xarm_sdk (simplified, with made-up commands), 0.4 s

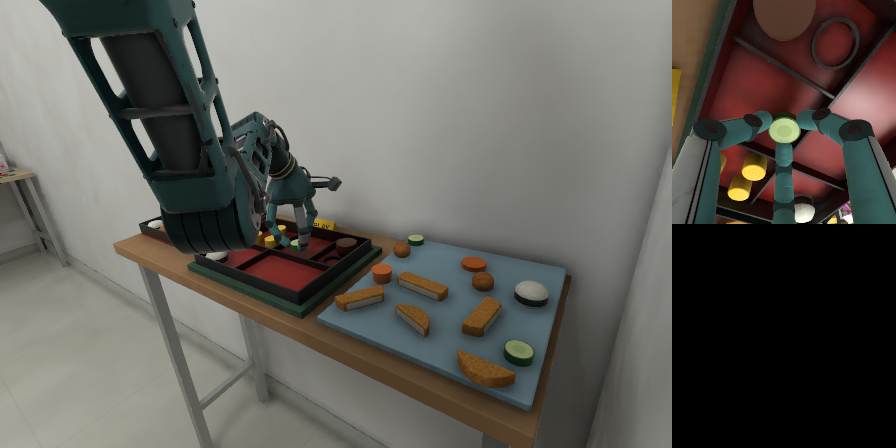R 439 241 38, 0 -1 -100, -100 -3 0, 30, tips 0 -23 152, 20 12 153, -21 12 152. Base. Camera -25 -260 345, 71 60 -38, 61 -78 -9
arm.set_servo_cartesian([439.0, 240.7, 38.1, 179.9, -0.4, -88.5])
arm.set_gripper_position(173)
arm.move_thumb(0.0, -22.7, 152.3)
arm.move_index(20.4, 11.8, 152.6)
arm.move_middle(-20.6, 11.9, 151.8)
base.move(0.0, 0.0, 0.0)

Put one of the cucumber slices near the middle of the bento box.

arm.set_servo_cartesian([439.1, 240.4, 22.4, 180.1, -0.2, -88.6])
arm.set_gripper_position(88)
arm.move_thumb(0.0, -19.1, 151.0)
arm.move_index(16.0, 9.2, 150.4)
arm.move_middle(-16.3, 9.3, 150.8)
base.move(-0.1, 0.0, 0.0)
